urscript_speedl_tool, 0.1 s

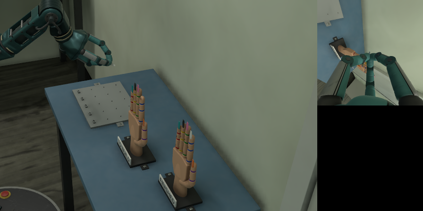R -123 803 1352, 84 54 7, 53 -80 -28, 0, tips 0 -8 151, 5 3 151, -5 3 151. Base. Camera 1088, 3 58 81, 100 -5 0

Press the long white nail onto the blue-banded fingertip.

speedl(in_tool([-0.045, 0.130, 0.018, -0.02, -0.32, 1.86]), a=5)
rq_move(154)
set_thumb([0.000, -0.011, 0.016])
set_index([0.000, 0.000, -0.010])
set_middle([-0.010, 0.000, 0.010])
set_base([0.000, 0.000, 0.00])
